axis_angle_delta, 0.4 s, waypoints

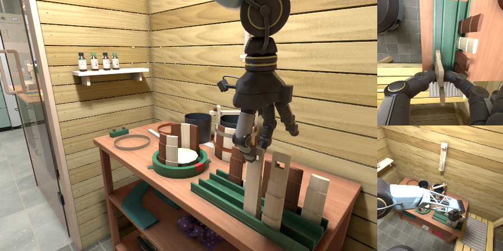R 280 -707 982, 8 -6 -100, 77 -63 9, 17, tips 0 -22 175, 30 125 157, 0 19 178, -30 122 159. Camera -203 -622 1191, 94 14 -31, 14 -99 0

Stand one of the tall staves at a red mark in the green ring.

position: 0.0 0.0 0.1; rotation: -0.36 0.06 -0.93 0.2; gripper: 0.7; thumb: 0.0 0.5 0.0; index: 0.0 0.0 0.0; middle: 0.0 -0.6 0.0; ring: 0.0 0.3 -0.3
